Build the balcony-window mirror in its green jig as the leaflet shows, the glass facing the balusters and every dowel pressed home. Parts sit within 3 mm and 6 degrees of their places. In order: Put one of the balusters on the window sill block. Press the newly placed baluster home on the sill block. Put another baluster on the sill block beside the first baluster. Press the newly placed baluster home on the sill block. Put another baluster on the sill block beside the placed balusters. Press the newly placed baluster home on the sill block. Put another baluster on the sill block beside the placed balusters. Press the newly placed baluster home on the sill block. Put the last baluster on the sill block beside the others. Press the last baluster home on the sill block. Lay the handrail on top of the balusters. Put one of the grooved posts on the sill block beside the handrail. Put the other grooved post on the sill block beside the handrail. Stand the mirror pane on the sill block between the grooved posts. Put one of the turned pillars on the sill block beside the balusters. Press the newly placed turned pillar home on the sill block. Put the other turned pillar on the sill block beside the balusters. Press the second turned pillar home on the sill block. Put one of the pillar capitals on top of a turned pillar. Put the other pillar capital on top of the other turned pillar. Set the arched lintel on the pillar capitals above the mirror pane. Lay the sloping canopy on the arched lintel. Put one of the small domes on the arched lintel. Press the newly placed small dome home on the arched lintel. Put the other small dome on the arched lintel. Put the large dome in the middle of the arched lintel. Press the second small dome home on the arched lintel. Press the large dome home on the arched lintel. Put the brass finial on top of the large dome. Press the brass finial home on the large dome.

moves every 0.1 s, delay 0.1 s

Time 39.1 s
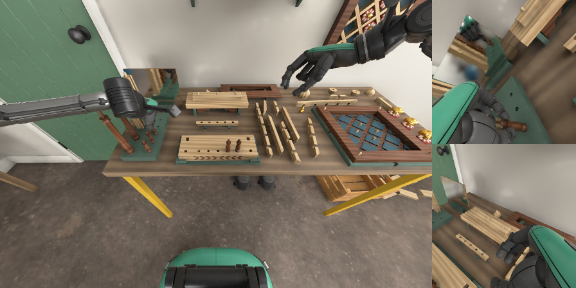C551 R552554343446582481467500594028t515525624i524568626m506568625r490541566l478539560e618544257 L443589344474596507500507400003t515466625i516439626m507457574r490460566l478461560e385531268 E500538

L500498500t501488496i501510496m500500497r500500497
L500490499m500500497l501500497
L502482499i502510497m500500497r500500497
L507481497m500500497r500500497l501500498
L514485495m500500497l500500498
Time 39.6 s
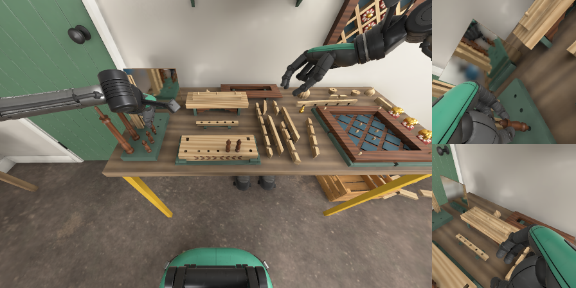C551 R552554343446582481467500594028t515525624i524568626m506568625r490541566l478539560e618544257 L444583343474596507500507400002t515465624i516440625m507456570r490460561l479460556e385530268 E500538

L523491491m500500497r500500497l500500498
L533495487
L543496484m500500497r500499497l500499498e523494525
L549496482e530492529
L552496480m500500497l500499498e535494530
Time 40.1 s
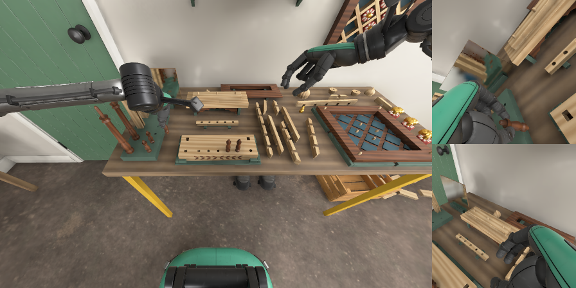C551 R552554343446582481467501594028t515525624i524568626m506568625r490541566l478539560e618544257 L462580336474596507500507400002t515465624i516440625m507456565r490460558l478459553e394527278 E500538

L553495479499500500500e539496529
L553495479t502489497m500499498r500499499l500499498e543497528
L552495480e545498525
L549496482e544499521
L544496483499501500500r500498499e542498516
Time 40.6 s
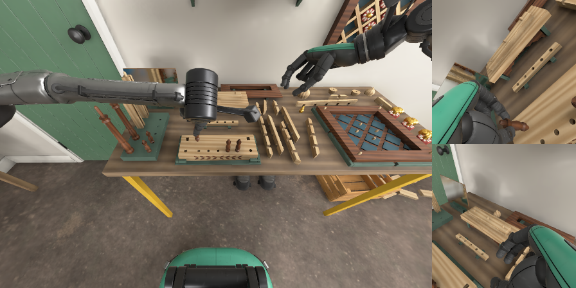C551 R552554343446582481467501594028t515525624i524568626m506568625r490541566l478539560e618544257 L487578326474596506500506400002t516465624i516440625m507455563r490459556l478458551e412526290 E500538

L534499487
L525501490
L514507494
L506510497
L502507499
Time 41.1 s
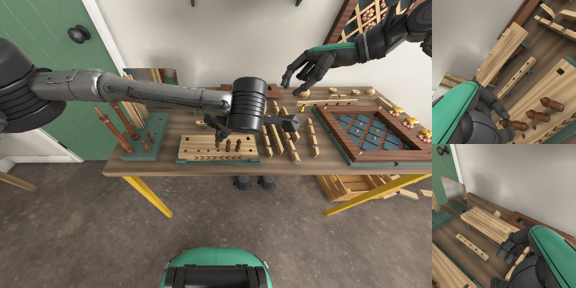C551 R552554343446582481467500594028t515525624i524568626m506568625r490541566l478539560e618544257 L501579321474596505500505400002t516465624i516440625m507455563r490457556l478458551e428526295 E500538

hold
L500500500
hold
L499500500501500500500
L500501499502500500500
L500502499503500500500
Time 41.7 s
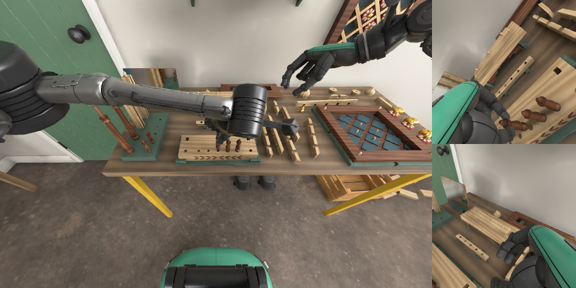C551 R552554343446582481467500594028t515525624i524568626m506568625r490541566l478539560e618544257 L501580321474596506500506400002t516465624i516440625m507455563r490457556l478458551e428527295 E500538

L500503499
L500504499501500501500
L500504500
L500504500
L500504500
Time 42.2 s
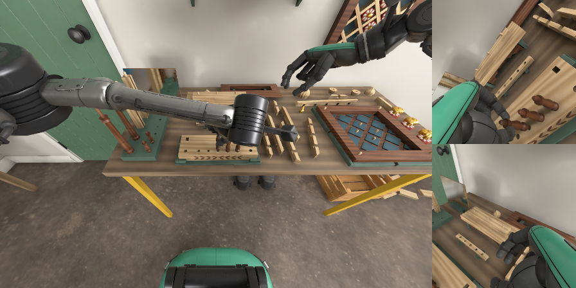C551 R552554343446582481467500594028t515525624i524568626m506568625r490541566l478539560e618544257 L501582320473596509499509400002t516465624i516440625m507455563r490457556l478458551e429528296 E500538

L500504500
L500504500
L500504499
hold
hold
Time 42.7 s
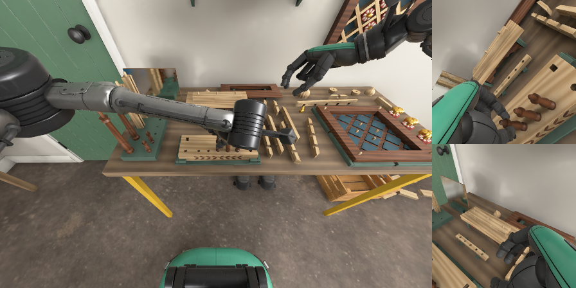C551 R552554343446582481467500594028t515525624i524568626m506568625r490541566l478539560e618544257 L501585320473596508499509400002t516465624i516440625m507455563r490457556l478458551e429529296 E500538

hold
L499500500500499500500t501495498i501505498
L499500500500498500500t500501500i500501500
L500500500500498500500i500499500
Lt500501500i500498500
Lt500502500i500498500
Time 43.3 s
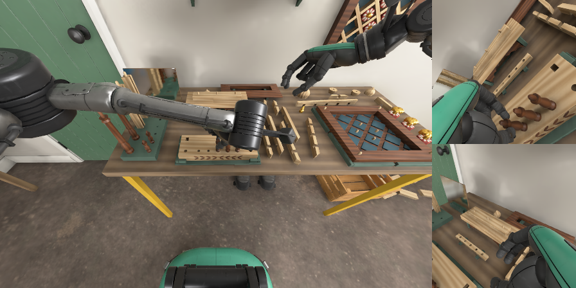C551 R552554343446582481467500594028t515525624i524568626m506568625r490541566l478539560e618544257 L501585320473596508502509400005t516466624i516438625m507455563r490457556l478458551e430529296 E500538

Li500498500
L500498500t500502500m500500501r500501501l500500501
L500496501500501500500t500502500i499500500m500501505r500502504l500501504
L499494501500502500500t500497500i499501500m499501511r500503510l501503509
L499494500500502500500t500495500i500504500m499501510
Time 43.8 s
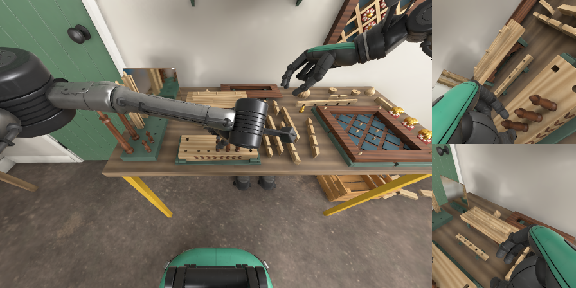C551 R552554343446582481467500594028t515525624i524568626m506568625r490541566l478539560e618544257 L501584321473596508501509400008t515469624i516436625m507456566r490459559l478459553e430529296 E500538

L499494500i500505500
L500495500t499495500i500505500
L500498500t499495500i500505500
L500501500t500495500i501505500e500497500
L500504500t500499499i500502499
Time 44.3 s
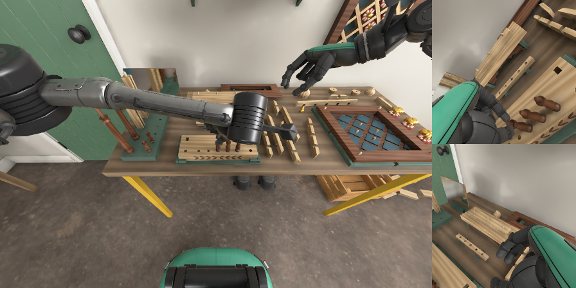C551 R552554343446582481467500594028t515525624i524568626m506568625r490541566l478539560e618544257 L501582321473596508499509400000t514462625i516442626m506457574r490460566l479461560e429528296 E500538

L500505500t501494498i501506498m500500499r500500499l500500499
L500507500t502490496i502510496m500500497r500500497l501500498
L500508500t503487495i502513495l501500497
L500510500m500500497r500500497
L499512500t504489496m500500497r500500497l501500497
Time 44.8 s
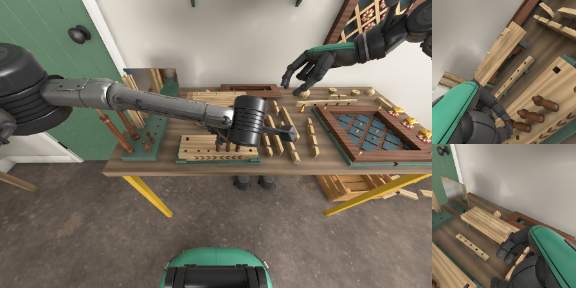C551 R552554343446582481467500594028t515525624i524568626m506568625r490541566l478539560e618544257 L501583321474596509500509400000t513460623i516443625m506456571r490460563l479461557e429528296 E500538

L500500501500500500500i502512496m500500497r500500497
L499500500t503488497m500500497r500500497l500500498
Lm500500497r500500497l500500498
Lt503488496m500500497l500499498
Lm500500497r499499498l500499498
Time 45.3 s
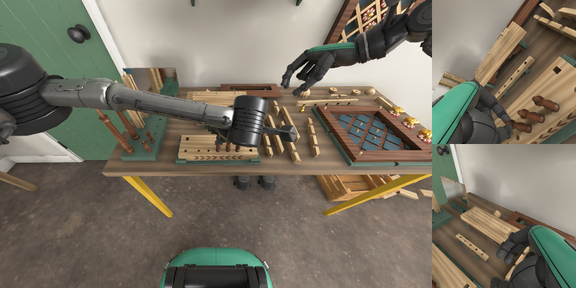C551 R552554343446582481467500594028t515525624i524568626m506568625r490541566l478539560e618544257 L501582321474596509500510400000t513461624i516444625m506456567r491460558l479461553e429528296 E500538

Lm500500497
Lt503489496i502510496
L500502500499499500500t501495499i501505499m500500499
L500502500499498500500t500500501i500499500m500500502r501501501l500500501
Lt500501500
L500502500500499500500t500502500i499498500
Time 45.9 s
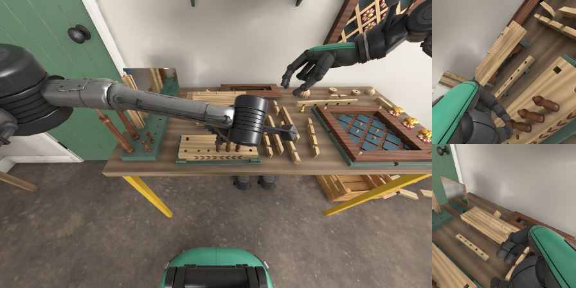C551 R552554343446582481467500594028t515525624i524568626m506568625r490541566l478539560e618544257 L501583321474596508501509400000t513461624i516443626m506456565r490460558l478460553e430528296 E500538

Lt501503500i500498500
Lt501504500i499496500
Lt502511500i499491500m500501503r500500502l501501502
Lt503512500i499493500m500502504r499499505l501502503
Lt503510500m500501504r499500505l500501505
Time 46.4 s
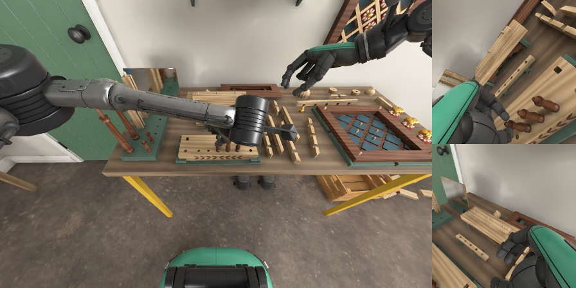C551 R552554343446582481467500594028t515525624i524568626m506568625r490541566l478539560e618544257 L501583321473596508502509400005t513467624i515438625m506456567r491461559l479460554e430528296 E500538

L498500500t501503500m500501503r499500503l500499503
L489499502t500499500m500500502r500500502l500499503
L477498505m500500502r500500502
L463497508499501500500t500498500
L454497510m500499502r500499501e453495483
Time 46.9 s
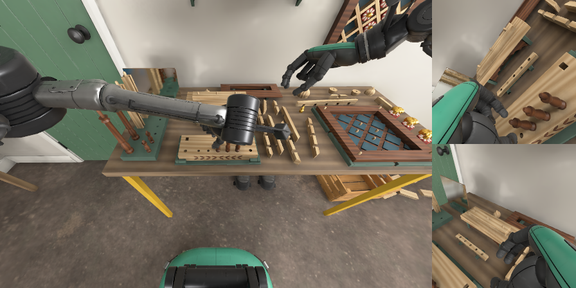C551 R552554343446582481467500594028t515525624i524568626m506568625r490541566l478539560e618544257 L497583322473596508502509400014t515474624i515433626m506458572r490461565l479461559e425528295 E500538

L449497511499501500500r500499501e452494478
L448497511e453496474
L449497511499500499500e454499470
L449496511499500499500e457500467
L449496511499501500500e461501465
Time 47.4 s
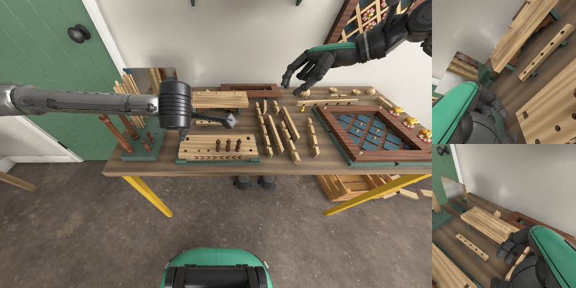C551 R552554343446582481467500594028t515525624i524568626m506568625r490541566l478539560e618544257 L468581328474596507500507400013t515473624i515433626m507457574r490460566l479461559e395527279 E500538

L451497511499501500500e466502465
L457497509e474502469
L465498507499500500500e481502475
L475498506
L483499504
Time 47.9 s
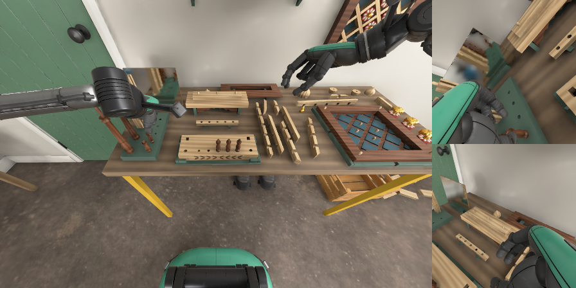C551 R552554343446582481467500594028t515525624i524568626m506568625r490541566l478539560e618544257 L446580333475597505499505400013t515473624i515433626m507457574r490460566l479461559e382528264 E500538

L491500502
hold
L500499500
hold
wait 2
L500509498
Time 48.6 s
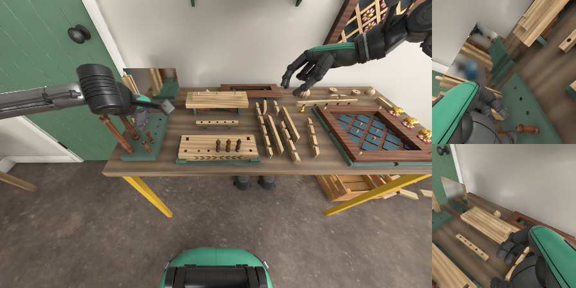C551 R552554343446582481467500594028t515525624i524568626m506568625r490541566l478539560e618544257 L443580334474597505499506400013t515473624i515433626m507457574r490460566l479461559e381528263 E500538

L500518497501500500500
L500521497
L499517498t500498500i500503500
L500511499t500496500i501506500
L500504500
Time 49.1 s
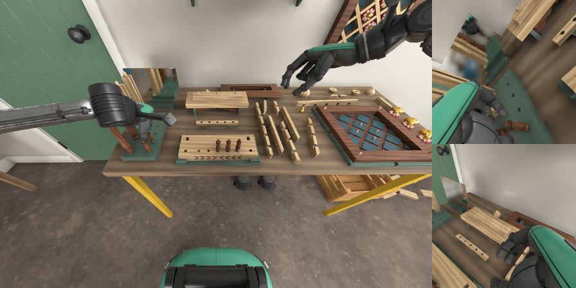C551 R552554343446582481467500594028t515525624i524568626m506568625r490541566l478539560e618544257 L443587333474596506499506400012t515473624i515434626m507457574r490460566l479461559e381531263 E500538

L500501500t500496500i501506500
Lt500497500i500505500
Lt500497500i500506500
Lt499500500i500502499
Lt500495499i501506498m500500499r500500499l500500499
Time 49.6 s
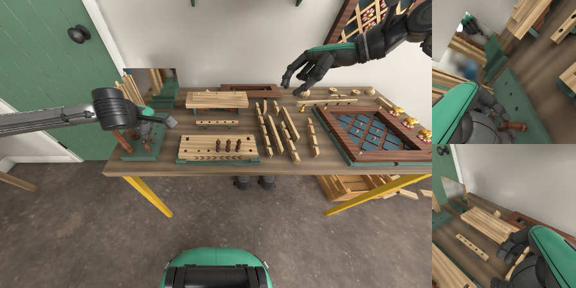C551 R552554343446582481467500594028t515525624i524568626m506568625r490541566l478539560e618544257 L443588334474596506499506400004t515468624i516441626m506457574r490460566l479461559e381531263 E500538

Lt501490497i502509496m500500497r500500497l500500497
L500498500t502488496i502510496l501500497
L500491500m500500497r500500497
L501483500t501489497i501511497m500500497r500500497l501499498
L505482498m500500497l500500498
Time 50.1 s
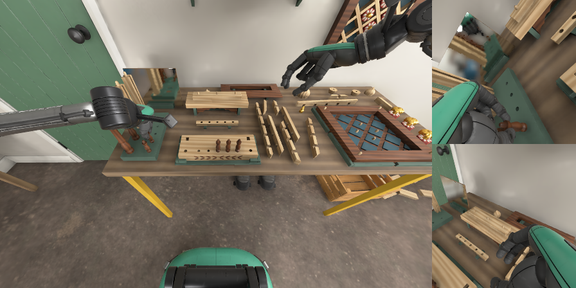C551 R552554343446582481467500594028t515525624i524568626m506568625r490541566l478539560e618544257 L443587334474596506499506400002t515467624i516443625m507457571r490460563l479461557e381531263 E500538

L510485497m500500497r500500497l500500498
L519490495i502511496m500500497l500500498e509491513
L527494494t502489497m500500497r500499497l500499498
L536495491
L543496489m500499497r500499498l500499498
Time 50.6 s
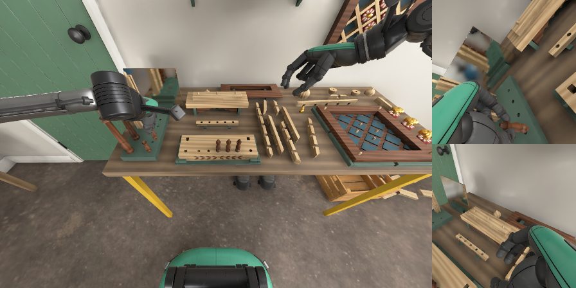C551 R552554343446582481467500594028t515525624i524568626m506568625r490541566l478539560e618544257 L450581332475596506499507400003t515467624i516443625m507456566r490460559l479460553e385527268 E500538

L548495488
L549495488e537493533
L549495488m500499499r499499499l500499499
L548495488
L543496489
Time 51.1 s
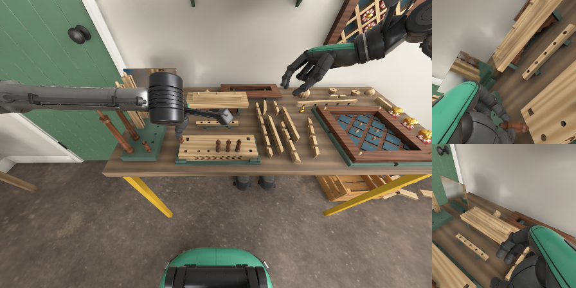C551 R552554343446582481467500594028t515525624i524568626m506568625r490541566l478539560e618544257 L474578325474596506499506400003t515468624i516443625m507455563r490459557l478459551e402525284 E500538

L537497490499501500500
L528500492e528497512
L519502495500500500500
L511506497
L505509498
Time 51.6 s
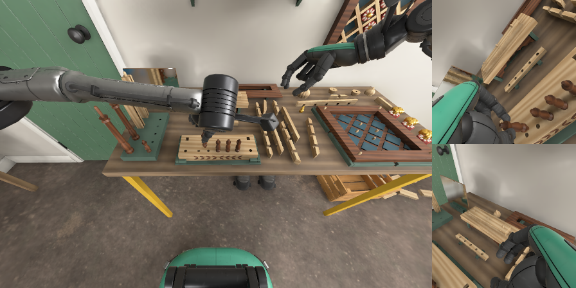C551 R552554343446582481467500594028t515525624i524568626m506568625r490541566l478539560e618544257 L492577321474596506499505400004t515468624i516443625m507455563r490458556l478458551e419524293 E500538

L501507499
hold
hold
hold
L501500501
L501501503499500501500
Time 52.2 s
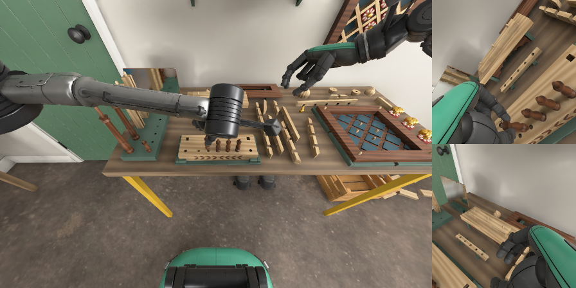C551 R552554343446582481467500594028t515525624i524568626m506568625r490541566l478539560e618544257 L493580320474596506499506400004t515468624i516443625m507455563r490458556l478458551e420526293 E500538

L501502503
L501503501
L501504500
L500505500
L500505499
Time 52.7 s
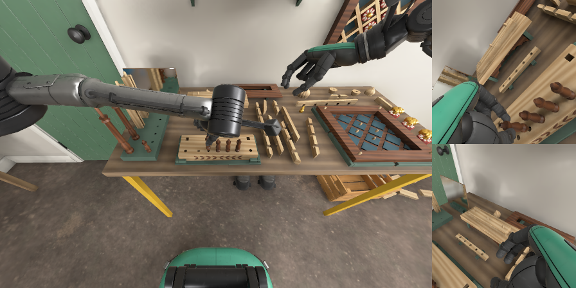C551 R552554343446582481467500594028t515525624i524568626m506568625r490541566l478539560e618544257 L494582321473596505499505400004t515468624i516443625m507455563r490458556l478458551e421526294 E500538

L500504499
L500504500
L500504500
L499503500
hold
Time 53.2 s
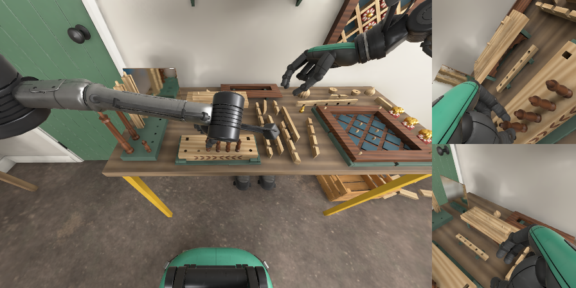C551 R552554343446582481467500594028t515525624i524568626m506568625r490541566l478539560e618544257 L494584321473596505499505400004t515468624i516443625m507455563r490458556l478458551e421528294 E500538

hold
hold
Lt501494498i501505498
L500500500500498500500t499500500i500501500
Lt500501500i500499500
Lt500502500i500499500
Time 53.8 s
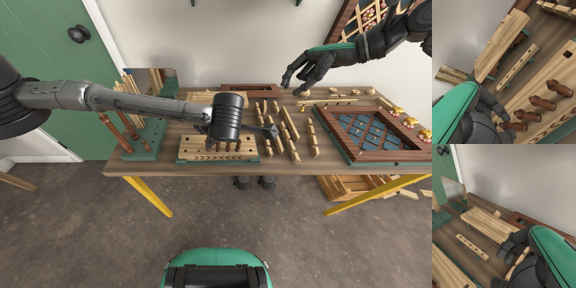C551 R552554343446582481467500594028t515525624i524568626m506568625r490541566l478539560e618544257 L494585321473596504501505400005t515469624i516442626m507455563r490458556l478458551e421528294 E500538

Lt501502500i500498500
Lt500502500i499497500
L500498499m500500501
L500496498500501500500t500499500i499497500m500499503r500502503l500501501
L499494498500502500500t500498500i500502500m499502512r500502510l501503509
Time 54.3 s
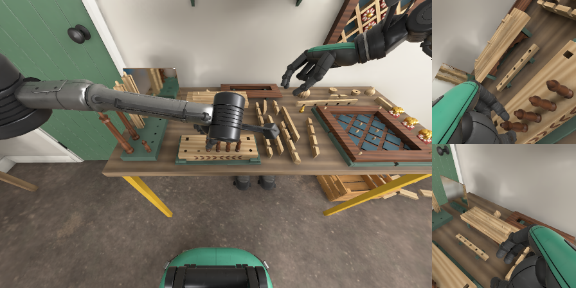C551 R552554343446582481467500594028t515525624i524568626m506568625r490541566l478539560e618544257 L494584321473596504501505400009t515471624i515439626m507455563r490458556l478458551e422528294 E500538

L499494499t500495500i501506500
L499494500t500495500r500500506
L499495500t500495500i501506500
L500498500t500495500i501506500
L500501500t500496500i501505499
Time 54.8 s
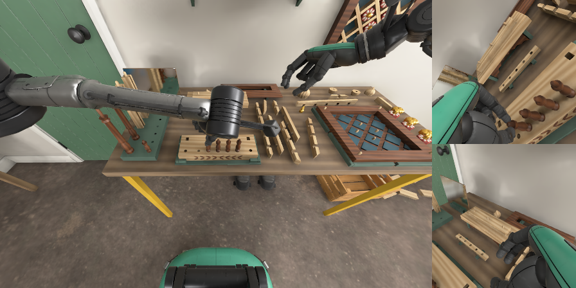C551 R552554343446582481467500594028t515525624i524568626m506568625r490541566l478539560e618544257 L493582321473596505499505400000t515465624i516444626m506457575r490460566l479461560e421527293 E500538

L500504500t500498499
L500506499t501493498i501508497m500500498r500500498l500500499
L500507499t502489496i502512496m501500497r500500497l501500497
L500508499t502487496i502513495m501500497
L500510499t502486496i502514495m500500497r500500497l501499497
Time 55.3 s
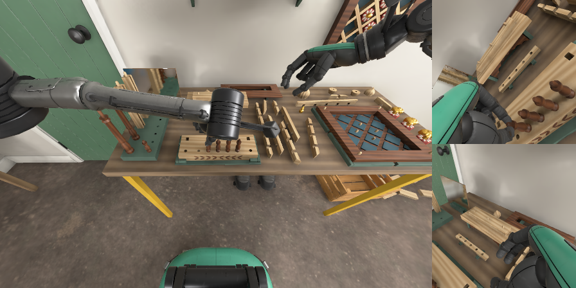C551 R552554343446582481467500594028t515525624i524568626m506568625r490541566l478539560e618544257 L493582321474596505499505400000t514464624i517447626m506456572r490460564l479461558e421528294 E500538

L499512499m500500497r500500497l501500497
L500500500500500500500t502487496m500500497
L499500500499500500500m500500497r500500497l500500498
hold
L500501499m500500497r500499497l500499498
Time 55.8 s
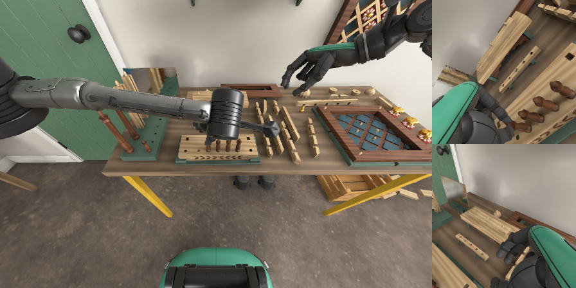C551 R552554343446582481467501594028t515525624i524568626m506568625r490541566l478539560e618544257 L493582321474596505499505400000t514464624i517447626m506456568r490460560l479461554e421528293 E500538

hold
Lm500500497r500499498l500499498
Lt502490497i502511496
L500501499499499501500t501496499i501504499m500499500r500500501l500500501
L500501499499498501500t500501500i500499500m500500502
hold
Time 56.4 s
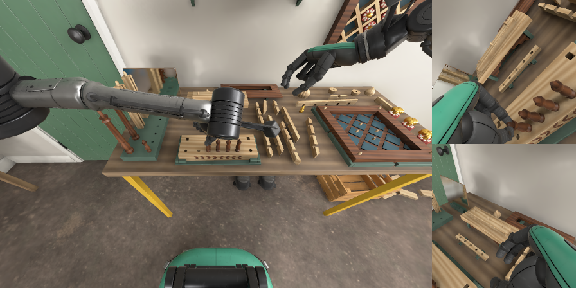C551 R552554343446582481467500594028t515525624i524568626m506568625r490541566l478539560e618544257 L493582321473596505500505400000t514464624i517446626m506456564r490459558l478460552e421528294 E500538

Lt500502500i500499500
Lt500502500i499498500
Lt500505500i499494500m500500501
Lt501510500i498486499m500500502r500500503l500500502
Lt501507500i499485498m500500502r500500504
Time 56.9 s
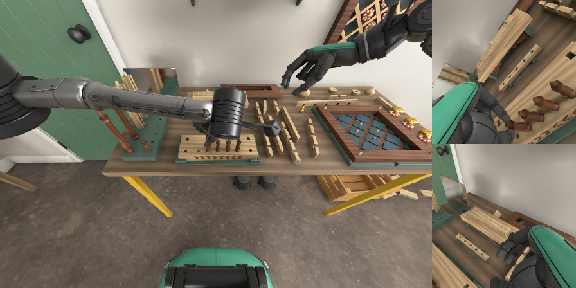C551 R552554343446582481467500594028t515525624i524568626m506568625r490541566l478539560e618544257 L493583321473596504501504400005t513469624i516442626m506456567r490460559l478460553e421528294 E500538

L500500499t501503500i499491499m500500502r500501504l501502503
L496499499i500499500m500500502r500501503l501502503
L485498500m500500502r500500502
L471497502m500500502r500500502l500500502
L457497503i500502500m500500502
